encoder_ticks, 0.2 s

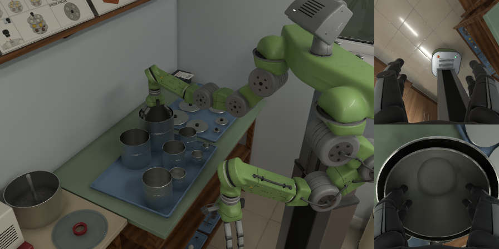R joints 54 36 31 32 138 121 -102, 422 -662 156, 0 0 -100, -99 -11 0, 116, tips 18 -66 147, 18 66 147, -18 65 147, -18 -63 148. L joints -8 -59 96 79 110 160 -152, 355 157 228, 0 0 -100, 0 -100 0, 126, tips 18 74 147, 18 -74 147, -18 -74 147, -18 74 147. Torso joints 786. Base. Camera 696 875 1177, -23 -80 -56, -96 27 1
2659,2455,2399,2407,3623,3430,892,116,18,-66,147,18,66,147,-18,65,147,-18,-63,148,1958,1381,3143,2952,3296,3866,313,126,18,74,147,18,-74,147,-18,-74,147,-18,74,147,786,0,0,2048

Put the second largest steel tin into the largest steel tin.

2659,2449,2387,2415,3635,3410,903,126,18,-73,145,18,79,142,-18,76,143,-18,-76,143,1959,1380,3142,2953,3297,3866,313,126,18,74,147,18,-74,147,-18,-74,147,-18,74,147,786,0,0,2048
